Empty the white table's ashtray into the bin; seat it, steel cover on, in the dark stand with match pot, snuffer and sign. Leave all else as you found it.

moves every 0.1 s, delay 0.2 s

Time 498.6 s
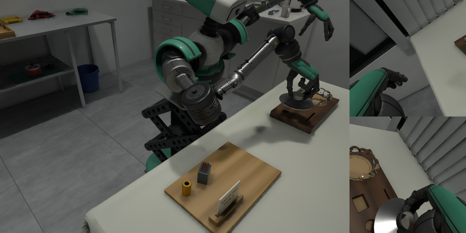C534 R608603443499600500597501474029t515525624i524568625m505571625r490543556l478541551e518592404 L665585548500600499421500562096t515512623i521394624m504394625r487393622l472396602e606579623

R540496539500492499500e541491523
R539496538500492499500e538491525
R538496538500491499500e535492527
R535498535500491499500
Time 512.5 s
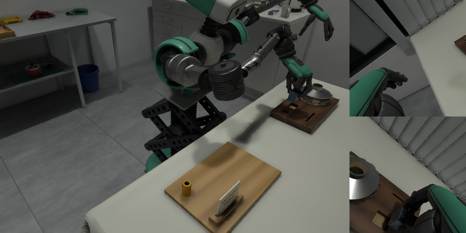C534 R614611459501600497571497430023t515529624i523567625m507567625r490543556l478542551e538578415 L665585548500600499421500562096t515512623i521394624m504394625r487393622l472396602e606579623

R500511501
R499504500
hold
hold
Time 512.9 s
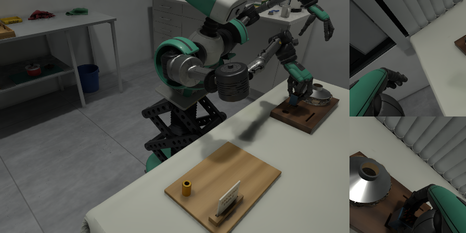C534 R617617462501600497572497430023t515529624i523567625m507567625r490543556l478542551e542581416 L665585547500600499421500562096t515512623i521394624m504394625r487393622l472396602e606579623

R500499500500501500500
R500502500
R500504500499502501500
R500505500
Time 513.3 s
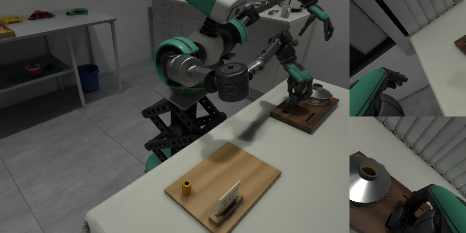C534 R617617462501600497571497430023t515529624i523567625m507567625r490543556l478542551e542581416 L665585548500600499421500562096t515512623i521394624m504394625r487393622l472396602e606579623

R500505500
R500506500
R500506500
R500505500
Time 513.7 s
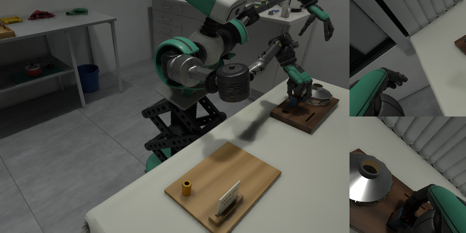C534 R617620462500600496570497429023t515529624i523567625m507567625r490543556l478542551e543582417 L665585548500600499421500562096t515512623i521394624m504394625r487393622l472396602e606579623

R499505500
R499505500
R500505500
R500503500
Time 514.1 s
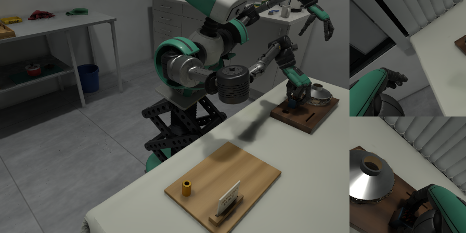C534 R617622462500600496570497429023t515529624i523567625m507567625r490543556l478542551e543583417 L665585548500600499421500562096t515512623i521394624m504394625r487393622l472396602e606579623

hold
hold
R500500500t502513497i500494499m499493498
Rt500503500i500499500m500498500
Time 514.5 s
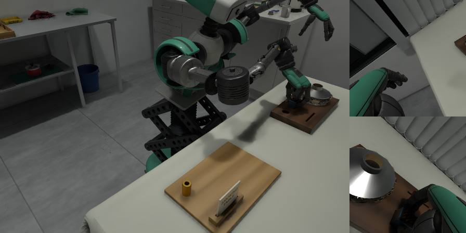C534 R617623462500600496570497429023t515529624i523567625m507567625r490543556l478542551e543584417 L665585548500600499421500562096t515512623i521394624m504394625r487393622l472396602e606579623

Rt500499500i500501500m500501500
Rt500499500i500501500m500502500
Rt500499500i500502500m500502500
Rt500498500i500503500m500503500
Rt500492500i500507500m500506500r500499502l500499501
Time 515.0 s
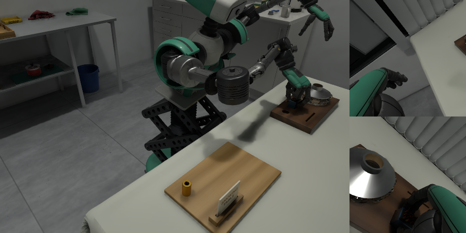C534 R617623462500600496570497429027t515527624i524568625m506568625r490543556l478542551e543584417 L665585548500600499421500562096t515512623i521394624m504394625r487393622l472396602e606579623

Rt500487500i500511500m500511500r500496504l501498505
Rr500499505l500499503
Ri500505500r500499503l501499506
Rr499501504l500499504
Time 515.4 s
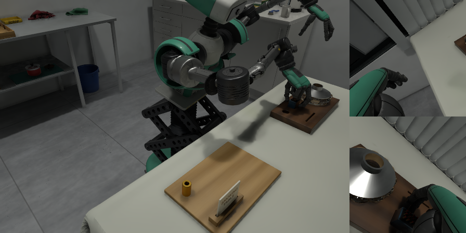C534 R617623462500600496570497429045t515517625i524578626m506577626r490541559l478540554e543584417 L665585548500600499421500562096t515512623i521394624m504394625r487393622l472396602e606579623

hold
Rr500500503l500500502
Rr500500502l501500501
hold
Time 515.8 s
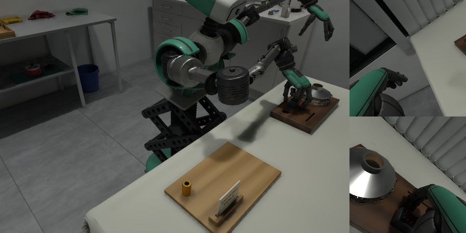C534 R617623462500600496570497429052t515513625i524580626m506580625r490541563l478539559e543584417 L665585548500600499421500562096t515512623i521394624m504394625r487393622l472396602e606579623

Rr500499501
R500496500r500499501
R500486500
R499475500r500500501e499486502
R497465499e496477502
R493460494e489469500
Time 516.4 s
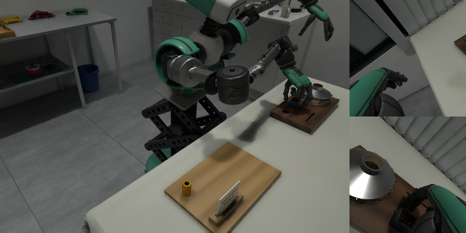C534 R617620462500600497570497429052t515513625i524580626m506580625r490540565l479539559e543581417 L665585548500600499421500562096t515512623i521394624m504394625r487393622l472396602e606579623

R481465482501501500500e474473490
R470474470501502500500t500501500i500499500m500499500e460478482
R461485463501503500500e453491477
R458494461500503500500e450502478
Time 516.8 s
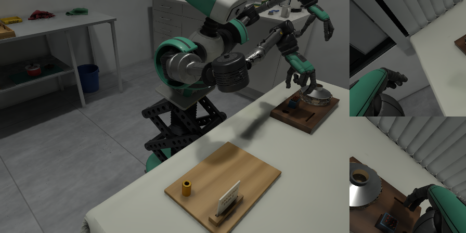C534 R614607459500600496570497428052t515513625i524580626m506580625r490540566l479539559e537572416 L665585548500600499421500562096t515512623i521394624m504394625r487393622l472396602e606579623

R459499460500503500500e448511478
R460500460500503500500t500501500e446512483
R459500460501503501500i500499500m500499500e444513487
R458500461501503501500t500501500e443514492
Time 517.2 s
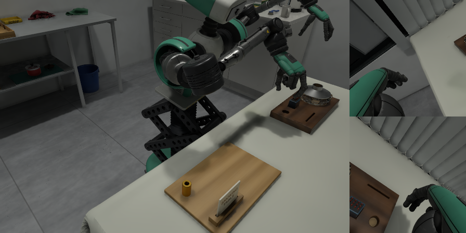C534 R597603443501600497567497425051t515514625i524579626m506580626r490540566l479539559e516572407 L665585548500600499421500562096t515512623i521394624m504394625r487393622l472396602e606579623

R458500460500503500500e443516497
R459501460500503500500e442517502
R459501460500503501500t500501500i500499500m500499500e443516507
R459500460500503501500
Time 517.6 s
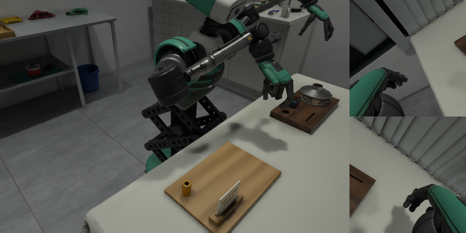C534 R580603427501600498563498423049t515515625i524579626m506579625r490540566l479539559e492578404 L665585548500600499421500562096t515512623i521394624m504394625r487393622l472396602e606579623

R459500460500502500500t500506499i500497499m500497499r500500499
R458500460500503500500t500501500i500499500m500499500r500499500
R458500460500503500500r500500501
R459500460500503500500t500499500r500500501
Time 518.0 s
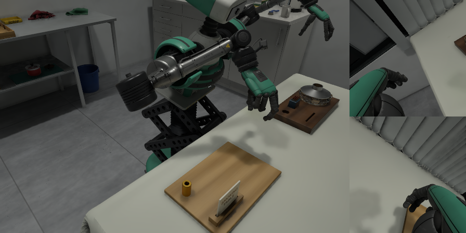C534 R563604410500600498561499420046t515516624i524577625m506577625r490540566l479539559e469585409 L665585548500600499421500562096t515512623i521394624m504394625r487393622l472396602e606579623

R459500460500503500500
R459500460500503500500i500499500m500499500e471513522
R458501460500503500500e478513520
R458501460500503500500
